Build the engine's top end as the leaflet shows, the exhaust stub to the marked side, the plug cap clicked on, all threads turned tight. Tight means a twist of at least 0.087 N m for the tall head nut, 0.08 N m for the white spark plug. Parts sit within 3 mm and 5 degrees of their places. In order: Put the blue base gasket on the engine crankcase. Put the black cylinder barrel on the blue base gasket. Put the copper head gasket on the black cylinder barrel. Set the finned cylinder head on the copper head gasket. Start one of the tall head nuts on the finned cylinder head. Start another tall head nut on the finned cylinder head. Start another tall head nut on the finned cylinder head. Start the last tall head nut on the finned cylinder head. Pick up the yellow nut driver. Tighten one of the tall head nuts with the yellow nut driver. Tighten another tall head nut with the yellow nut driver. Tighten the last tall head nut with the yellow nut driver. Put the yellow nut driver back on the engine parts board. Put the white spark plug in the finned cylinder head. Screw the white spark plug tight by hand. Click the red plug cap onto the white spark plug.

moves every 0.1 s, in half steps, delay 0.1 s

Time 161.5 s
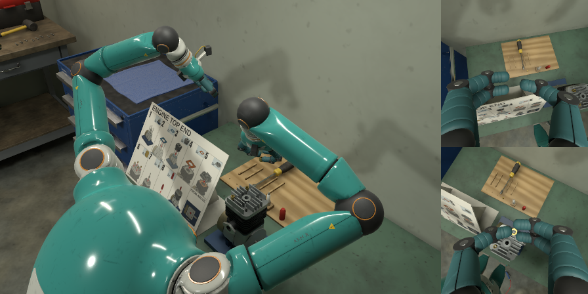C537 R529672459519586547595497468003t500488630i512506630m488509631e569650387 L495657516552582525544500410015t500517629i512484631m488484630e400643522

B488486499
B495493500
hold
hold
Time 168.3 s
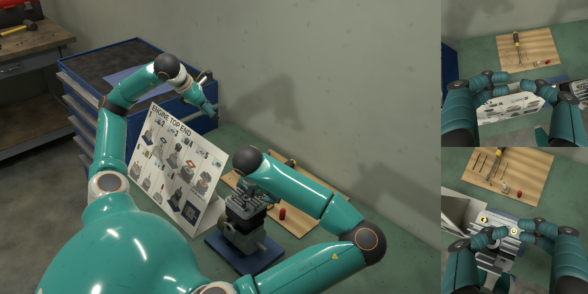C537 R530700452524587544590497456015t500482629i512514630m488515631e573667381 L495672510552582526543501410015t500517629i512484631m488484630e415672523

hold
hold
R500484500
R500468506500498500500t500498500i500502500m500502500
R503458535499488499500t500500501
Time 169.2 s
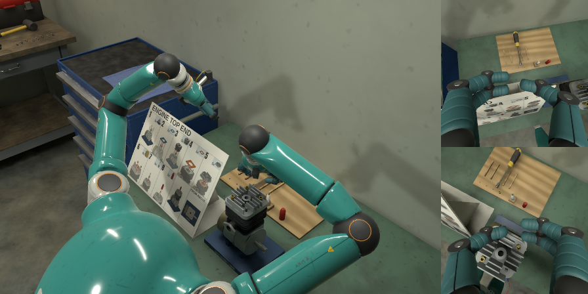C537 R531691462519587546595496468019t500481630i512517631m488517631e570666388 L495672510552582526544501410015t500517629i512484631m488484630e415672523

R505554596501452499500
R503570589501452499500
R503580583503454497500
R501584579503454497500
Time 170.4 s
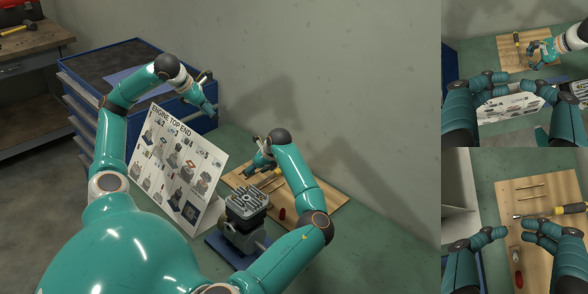C537 R532727511480587544584493553019t500481630i512518631m488517631e558693413 L495672510552582526543501410015t500517629i512484631m488484630e415672523

hold
hold
Re503476497
Re505456491
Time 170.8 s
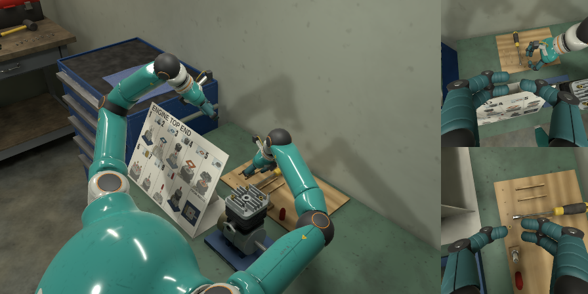C537 R532728511480587544584492553019t500481630i512518631m488517631e558693413 L495672510552582525543501410015t500517629i512484631m488484630e415672523

Re503450494
Re500454494
Re496450496
R500500500e493450496
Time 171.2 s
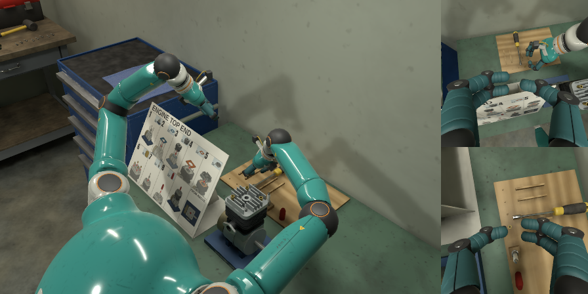C537 R532727511480587545584492553019t500481630i512518631m488517631e559683412 L495672510552582526543501410015t500517629i512484631m488484630e415673523

Re489452498 Le496496499
Re489458498
R501502499e489466501
Re492476500
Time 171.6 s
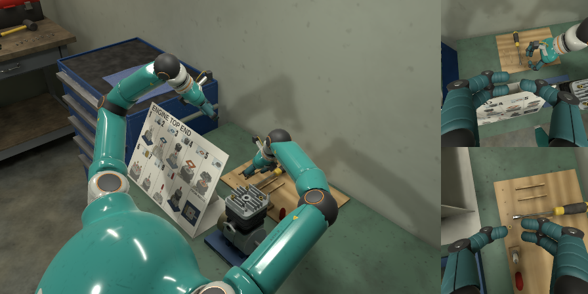C537 R532727511480587545584492553019t500481630i512518631m488517631e557673411 L495672510552582525543501410015t500517629i512484631m488484630e415672523

hold
hold
hold
R497514500
R494530500
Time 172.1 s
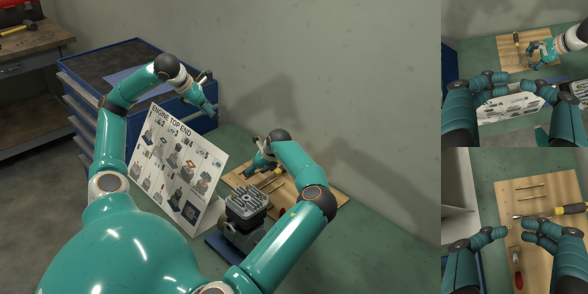C537 R532727511480587545584492553019t500481630i512518631m488517631e556670411 L495672510552582526543501410015t500517629i512484631m488484630e415672523

R489556501
R486572501
R489574501
R493560502
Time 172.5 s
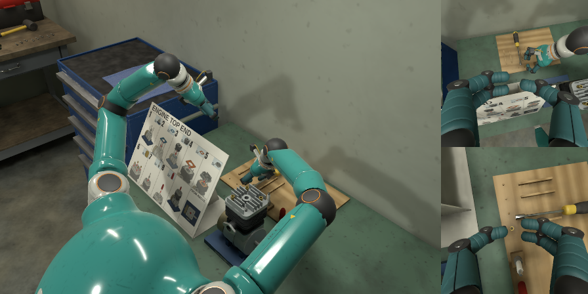C537 R530738511480587545584492553019t500481630i512518631m488517631e556675413 L495672510552582526543501410015t500517629i512484631m488484630e415672523

R497542500
R500524500
R500510500
hold
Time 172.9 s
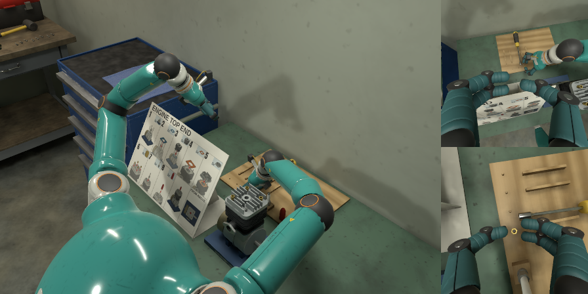C537 R529748511480587545584492553019t500481630i512518631m488517631e556680414 L495672510552582526543501410015t500517629i512484631m488484630e415672523

hold
hold
R501502499
R503506500
R503510500499498501500
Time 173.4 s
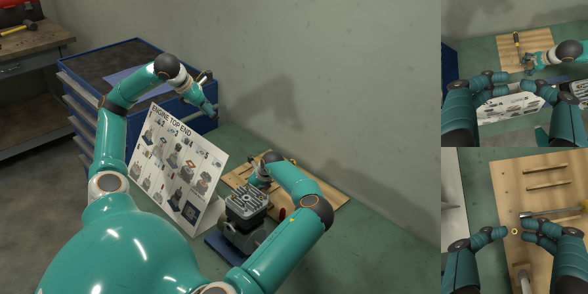C537 R529748511480587545584492553019t500481630i512518631m488517631e556680414 L495672510552582526543501410015t500517629i512484631m488484630e415672523

R501512501
R500512500
R500510500
R500508500e497496500
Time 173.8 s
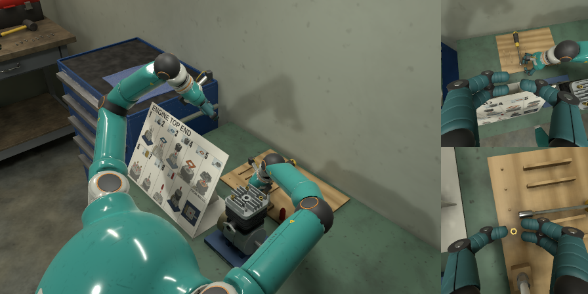C537 R530751511479587544584493554019t500481630i512518631m488517631e556682414 L495672510552582526543501410015t500517629i512484631m488484630e415672523

R500508500
R499508501
R499510499
R500506500
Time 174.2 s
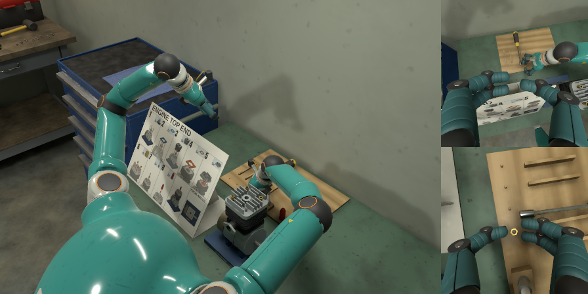C537 R529753511479587544584493554019t500481630i512518631m488517631e556683415 L495672510552582526544501410015t500517629i512484631m488484630e414672523

R501506499
R500506500
R500500500
hold
hold
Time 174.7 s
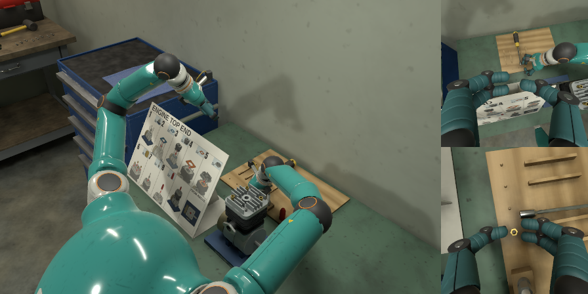C537 R529753511479587544584493554019t500481630i512518631m488517630e556683415 L495672510552582526543501410015t500517629i512484631m488484630e414672523

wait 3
R500496500
R500492500t500504500i500496500m500496500
Rt500505500i500495500m500495500
Rt500505500i500495500m500495500
Rt500504500i500495500m500495500
